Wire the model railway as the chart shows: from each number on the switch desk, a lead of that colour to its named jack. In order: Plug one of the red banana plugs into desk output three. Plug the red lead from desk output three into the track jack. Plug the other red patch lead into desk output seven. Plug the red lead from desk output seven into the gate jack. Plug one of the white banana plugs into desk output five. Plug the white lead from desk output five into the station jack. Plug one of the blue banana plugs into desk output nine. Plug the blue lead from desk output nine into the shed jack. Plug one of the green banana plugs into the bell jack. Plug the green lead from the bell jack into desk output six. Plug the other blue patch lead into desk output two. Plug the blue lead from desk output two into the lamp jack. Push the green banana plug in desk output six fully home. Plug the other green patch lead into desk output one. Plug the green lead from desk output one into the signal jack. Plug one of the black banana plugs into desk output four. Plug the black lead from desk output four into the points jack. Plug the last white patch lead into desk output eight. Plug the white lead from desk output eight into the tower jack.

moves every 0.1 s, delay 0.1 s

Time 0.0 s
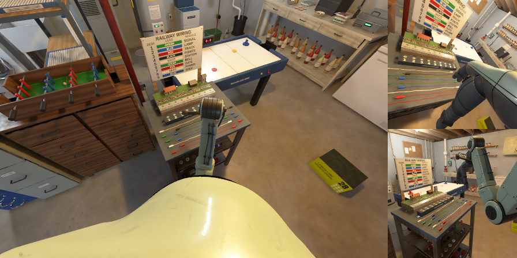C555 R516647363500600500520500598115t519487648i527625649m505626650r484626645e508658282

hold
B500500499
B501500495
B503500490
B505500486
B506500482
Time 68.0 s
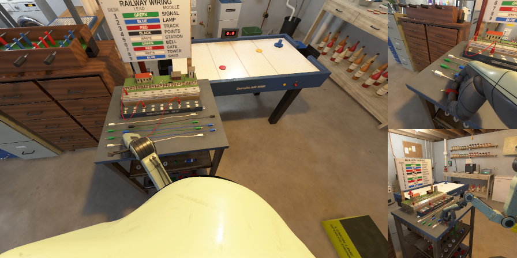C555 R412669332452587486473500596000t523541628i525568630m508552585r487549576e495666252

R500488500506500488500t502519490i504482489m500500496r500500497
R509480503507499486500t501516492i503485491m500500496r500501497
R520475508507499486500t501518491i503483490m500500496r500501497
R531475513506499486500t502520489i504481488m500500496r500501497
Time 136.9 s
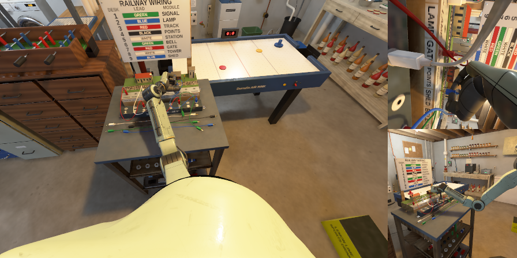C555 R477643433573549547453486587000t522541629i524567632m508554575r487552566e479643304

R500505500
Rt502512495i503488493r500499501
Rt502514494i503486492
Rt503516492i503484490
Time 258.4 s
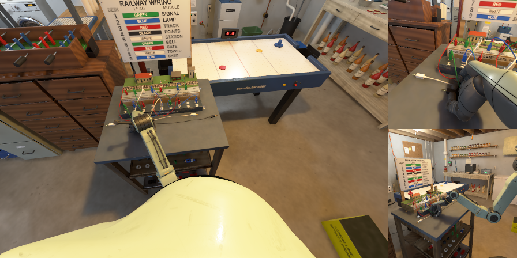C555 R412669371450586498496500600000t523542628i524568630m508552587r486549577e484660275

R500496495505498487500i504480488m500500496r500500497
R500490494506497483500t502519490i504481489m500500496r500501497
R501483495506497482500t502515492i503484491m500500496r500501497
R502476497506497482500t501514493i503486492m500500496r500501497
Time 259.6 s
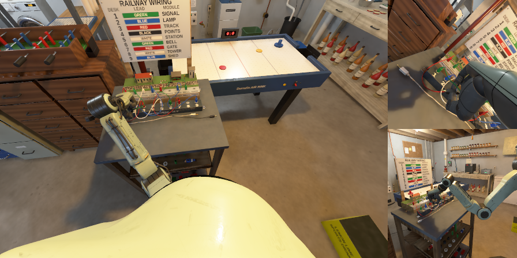C555 R421640376517597520478484596000t522542628i524568631m508554575r486551567e463647288

R513481526506497483500i504479486
R515489528507498483500
R516497530507497483500
R516508528507497483500
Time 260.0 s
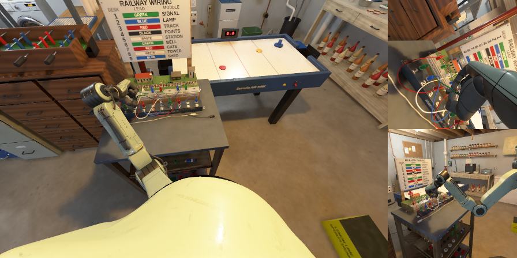C555 R428631388541586529469483594000t523542628i525568632m508554575r486551567e459641294

R515518525507497483500
R512526520507496482500
R509531515507496482500
R506531509507497483500
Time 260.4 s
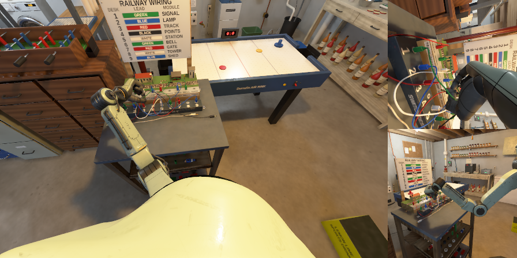C555 R435637399561569539460484590000t523542628i525568632m508554575r486551567e461643293

R506527505507497484500
R517518504505497489500
R531508504t502521489i503480487
R518501502t502519490i503481488
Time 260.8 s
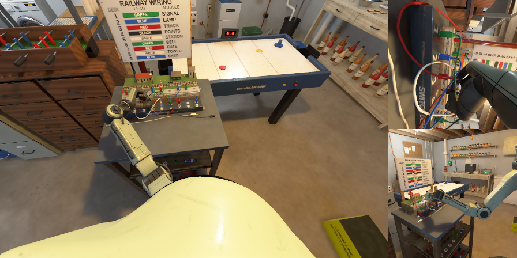C555 R439647403572551546454487588000t523542628i525568632m508554575r486551567e466648288

R491499498t501515493i502485491m500501499r500501499
R482499497t501511495i501488493
R491500499t501510495
hold
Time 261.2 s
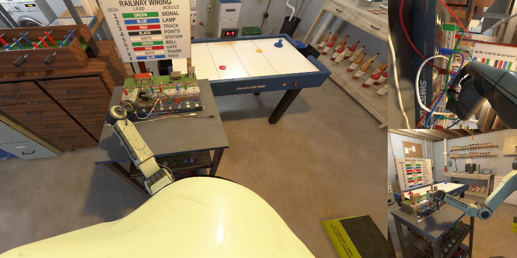C555 R442647403573550547453486587000t522543629i525568632m508555575r486552567e467649287

Rt502511495m500500501
Rr500500501
hold
R499500500
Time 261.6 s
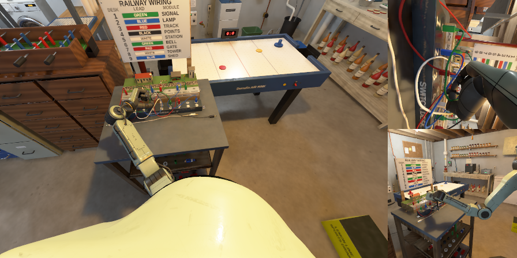C555 R441647403573550547453486587000t522542629i524568632m508555575r486552567e466649287

R499499499
hold
hold
hold
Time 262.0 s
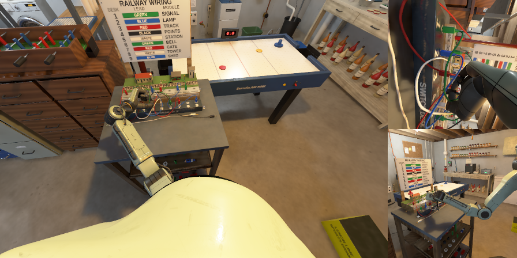C555 R441647403573550547453486587000t522542629i524568632m508555575r486552567e466649287

R500503500
R500505500501500499500
R500506500
R500505500500500500500
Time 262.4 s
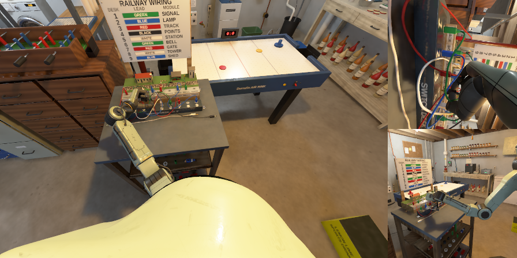C555 R441648403573549548453486587000t522542629i524568632m508555575r486552567e466649287

R500504500
R500504500
hold
hold
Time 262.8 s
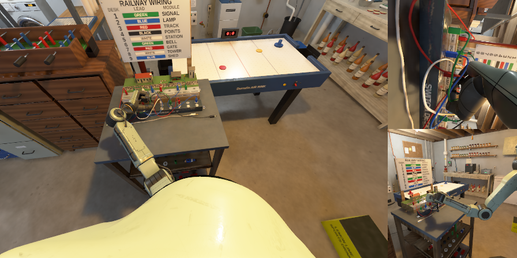C555 R441650403573549548453486587000t522542629i524568632m508555575r486552567e467650286

hold
R501504500t502512494
R501506500t502514494i503486492m500499500
R501508500t503516492i504484490
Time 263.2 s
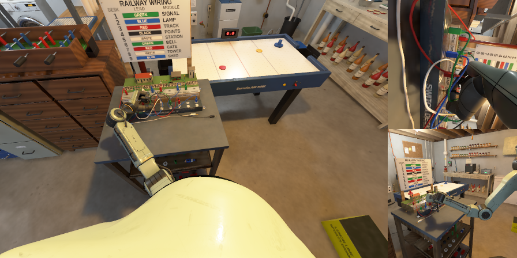C555 R441651403573549548453486587000t522542629i524568632m508555575r486552567e467650286

R502511500t503518491i504482489
R502511500t503520489i504480487
R501513499t504521488i505478486
R502514500
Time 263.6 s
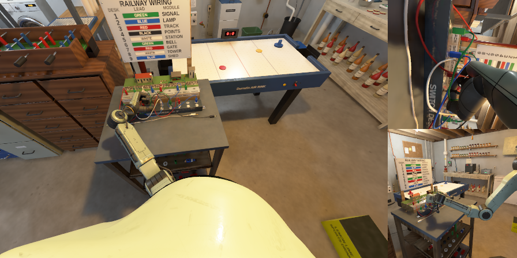C555 R441653403573549548453485587000t520543628i524568632m508554575r486552567e467650286

R502514502
hold
hold
R501505502
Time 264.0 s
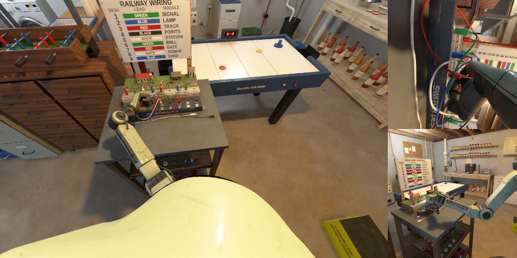C555 R441654404573549548453485587000t519543628i524568632m508554575r486552567e467650286

R500501502
R500498502
R500497501
R500497501
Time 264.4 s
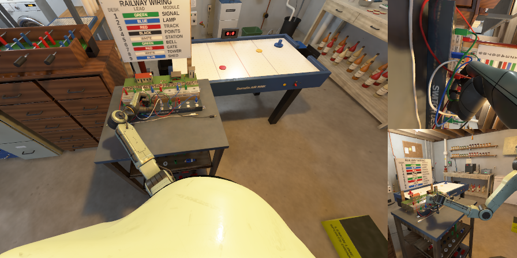C555 R441654403573549548453486587000t519543628i524568632m508554575r486552567e467650286

hold
hold
R501502501
R501505501r500499500
R501506501t504515492i503485489m500499503r500498503
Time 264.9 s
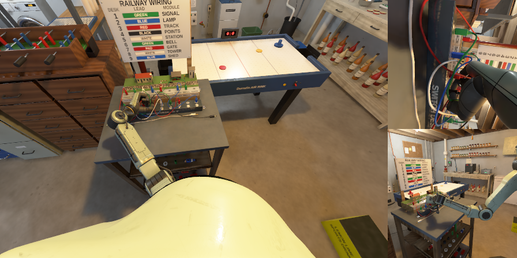C555 R441654403573549548453486587000t520543628i524568632m508554575r486552567e467650286

Rt503503498i501498495m500499507r500499506
Rt503493501i499508498m500499512r500497510
Rt502492502i497510500m500500511r500497508
Rt502492502i498509501r500499506
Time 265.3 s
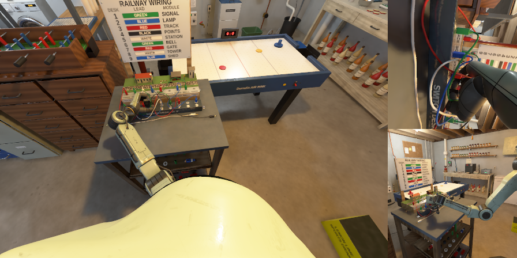C555 R441655403573549548453486587000t521542627i525570630m508552583r486550574e467650286

Ri498503500
Rt501496500i499500500
R499500499t501495500i499501500
R494495496t501493500i500503500
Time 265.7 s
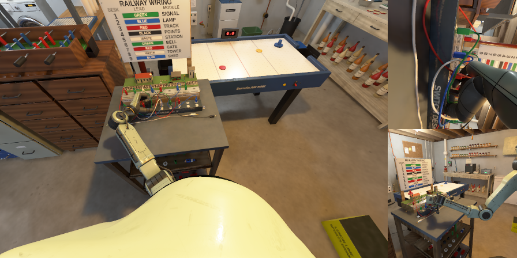C555 R441655403573549547453486587012t522534629i523578630m508553590r486549580e467650286

R488489493499501500500
R485483492496503505500t500499500i500502500
R485480492493505511500t500502500
R486478492491506514500i500498499m500500499
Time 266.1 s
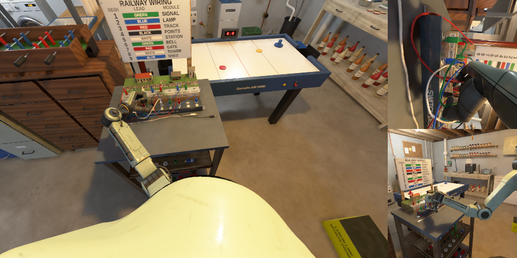C555 R436650400571555543456487589019t523529629i523581630m508553590r486549580e464648287

R487475493491506514500t500504499i501495499m500500497r500500497
R488473495491506514500t500501500i500501500m499500500r500499500
R490472498490506515500t499501500
R494471501490506515500i499503501
